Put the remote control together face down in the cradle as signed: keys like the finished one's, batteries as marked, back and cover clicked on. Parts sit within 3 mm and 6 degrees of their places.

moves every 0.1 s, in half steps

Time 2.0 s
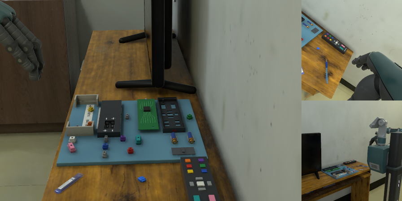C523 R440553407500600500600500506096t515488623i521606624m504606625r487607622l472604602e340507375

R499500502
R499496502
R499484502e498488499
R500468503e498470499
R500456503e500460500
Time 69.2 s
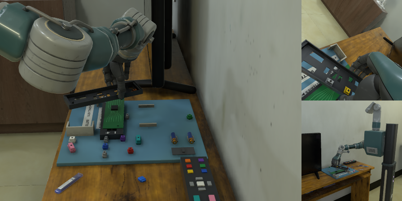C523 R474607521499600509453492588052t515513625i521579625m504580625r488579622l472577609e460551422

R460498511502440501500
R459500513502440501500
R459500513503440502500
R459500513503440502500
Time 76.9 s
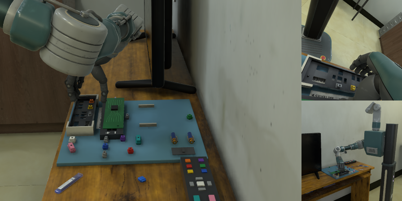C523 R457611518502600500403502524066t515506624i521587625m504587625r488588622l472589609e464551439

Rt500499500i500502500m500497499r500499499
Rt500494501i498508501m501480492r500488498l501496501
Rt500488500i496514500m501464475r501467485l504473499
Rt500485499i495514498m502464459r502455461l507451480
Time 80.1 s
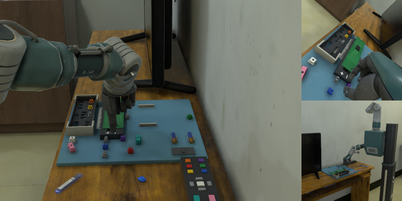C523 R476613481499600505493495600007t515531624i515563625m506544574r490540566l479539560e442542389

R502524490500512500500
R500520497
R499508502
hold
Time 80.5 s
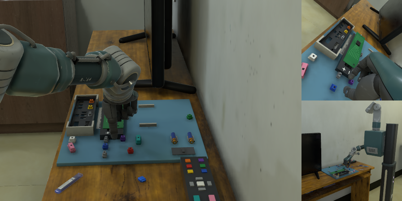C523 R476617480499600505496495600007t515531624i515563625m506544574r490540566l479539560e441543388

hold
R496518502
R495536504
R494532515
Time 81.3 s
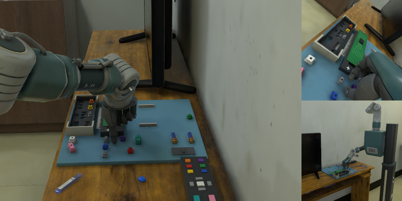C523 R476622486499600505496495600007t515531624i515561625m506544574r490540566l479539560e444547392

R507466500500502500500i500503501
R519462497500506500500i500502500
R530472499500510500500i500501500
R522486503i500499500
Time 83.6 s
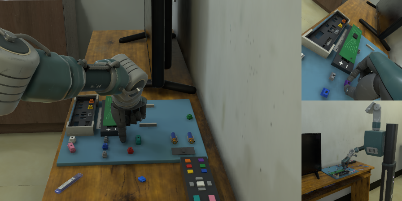C523 R481622486499600505501495600000t515534624i516556625m506544572r490540564l479539557e444547394

R499492502m500500497r500500497
R499490502t501504499m500500497l500501498
R497492500i500498500m500500497r500501498
Rr500501498l500501498
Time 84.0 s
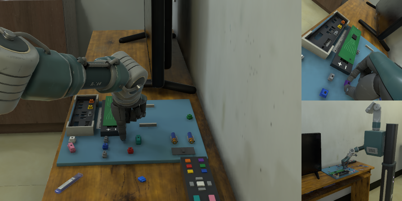C523 R481621486499600505501495600000t515535624i516556625m506544568r490540561l479540555e444547393

hold
Rt501504499i501495499m500500499r500501499
R499490502
R499470502
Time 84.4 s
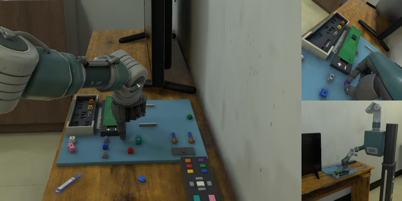C523 R481620486499600505501495600000t516535624i516556626m506544567r490541560l479541554e444547393

R493458510i500497499
R482460526t500502500i500498499m500500501r500500501l500500501
R468470549m500500502e517494514
R456480570i500498499r500500502l500499502e524504529
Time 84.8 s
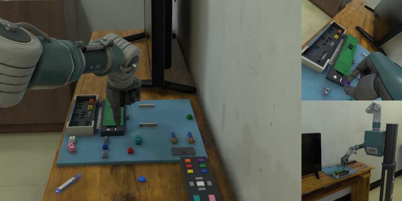C523 R477612492499600505502495600000t515534624i516556625m506544569r490541561l478540555e446544394

R450490582t500502500i500499500m500500502e526516540
R448496585m500500502r500499502l501499502e526524547
R448498585
R446498584t500501499
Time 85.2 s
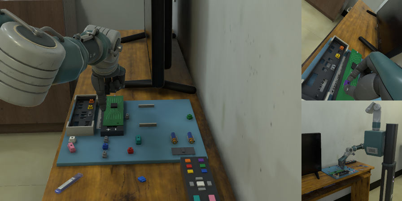C523 R467611510499600505501495600000t515535625i516557626m506544571r490540563l479539557e452549404

R446500584m500500501r500500501l500500501
R446500584
R449500584m500500501
R450500582
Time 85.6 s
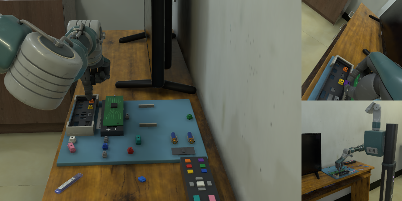C523 R456612527499600505501495600001t515534624i516556626m506544572r490540564l479539558e455556417

R455504571t500501500
R462506559
R474512541
R486516524
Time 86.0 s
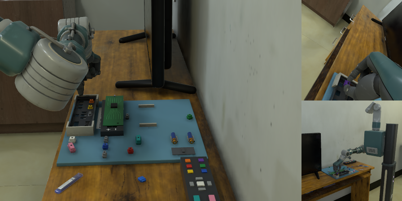C523 R449614538499600505501495600001t515534624i516556626m506544572r490540564l479539558e455562429

R493516510
hold
hold
hold
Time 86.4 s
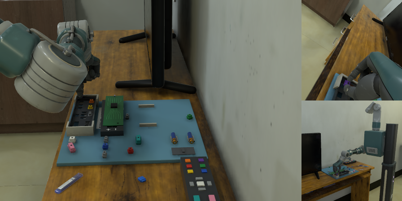C523 R449615539500600505501495600001t515534624i516556626m506544572r490540564l479539558e455564430

R500506503500496500500
R501512506500492500500
R499516504
R499514502500496500500
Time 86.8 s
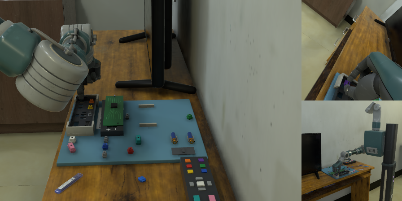C523 R449618539499600505498495600001t515534624i516556626m506544572r490540564l479539558e455564431

R497510500m500500501
hold
hold
hold
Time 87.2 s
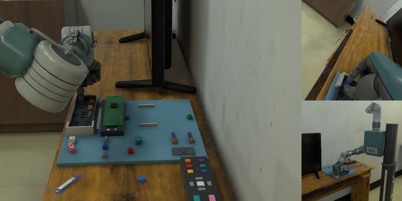C523 R449618539499600505497495600001t515534624i516555626m506544573r490540564l479539558e455564431

Rt500501500
Rt500501500
Rt500499500i500501500
Rt500498500i500502500
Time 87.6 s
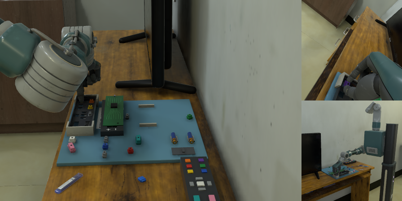C523 R449618539499600505497495600002t515532625i516555625m506544573r490540564l479539558e455564431

Rt500498500i499504500
Rt500497499i499505500
Rt500497500i499507501
Rt500499500i499507501
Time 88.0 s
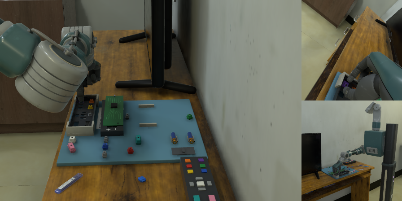C523 R449619539499600505497495600006t515529624i516556624m506544573r490540564l479539558e455564431

Rt501501500i499508501
Ri499509502
R499488502t500501500
R499466502t500501500i498510502
R504454491
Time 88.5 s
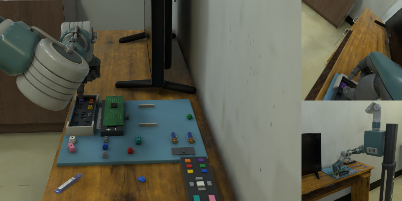C523 R449614539499600505497495600008t515531624i515564626m506544573r490540564l479539558e455563431

R516456467498500499500i499503500e515464469
R532468440i500498500m500500501r500500501l500500501
R544482416500498500500r500500502
R550494403500496500500i500497500l500500501
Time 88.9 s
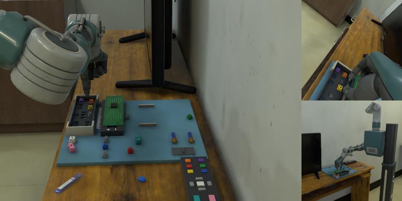C523 R457609525499600505496495600008t515531624i515564626m507544574r490540565l478539559e457555420

R553498400
R553500400500496500500
R553500400500496500500
R554500399l501500501
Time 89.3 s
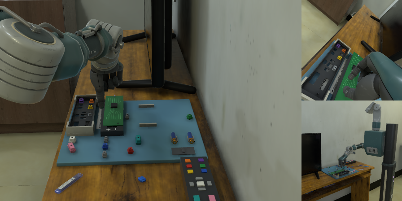C523 R468608504499600505494495600007t515531624i515562626m507544574r490540566l478539559e452547403

R554500399498498499500
R553502400498496499500
R553502403e470472455
R550508408500496500500e475480466
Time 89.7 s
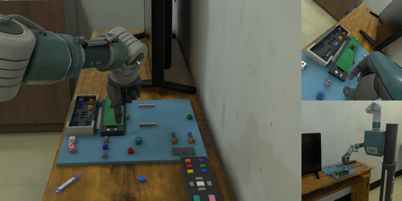C523 R480609483499600505492495600007t515531624i515562626m507544574r490540566l479539560e445541391

R544514416e478486472
R532526437
R518532464
R506528487
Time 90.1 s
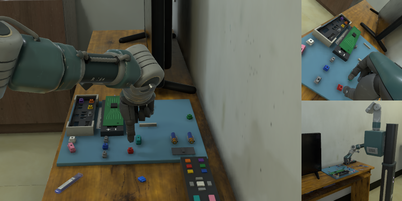C523 R486614471499600506491494599007t515531624i515562626m507544574r490540566l479539560e442541387

R500514497
hold
hold
hold
R497514500
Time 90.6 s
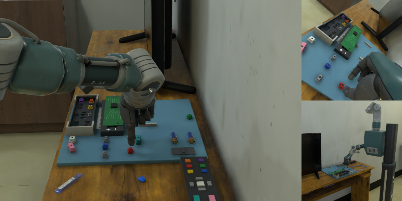C523 R486616471499600505491495599007t515531624i515562626m507544574r490540566l479539560e442541388

R497530500
R497534500
R497526500
R497514500
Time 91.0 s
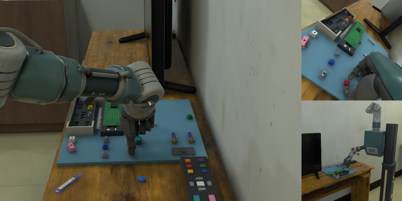C523 R486622471499600505491495599007t515531624i515562626m507544574r490540566l479539560e442544389

hold
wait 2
Rt500505500i501495500
hold
Rt500501500i501496499
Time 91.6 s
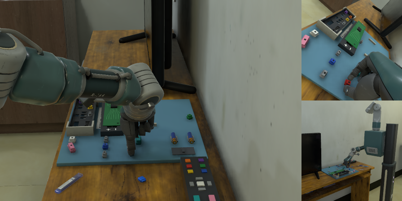C523 R486622471499600505491495599002t516534624i516559626m507544574r490540566l479539560e442544389

Rt500505499i501493498m500500499r500500498l500500498
R499496502m500500497r500500497
R499490502t500506498i500496499l500500497
R499490502i500496499m500500497r500500497
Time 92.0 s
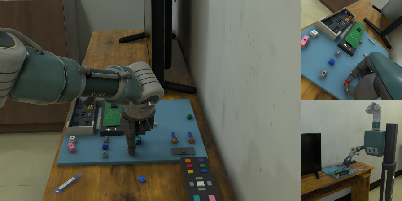C523 R486622471499600505491495599000t515535624i516556625m507544571r491540563l479539558e442544389

Rt500504499m500500497l500500498
Rt501504499m500500497r499501498l500501498
R497498500
Rt501503499i501497499
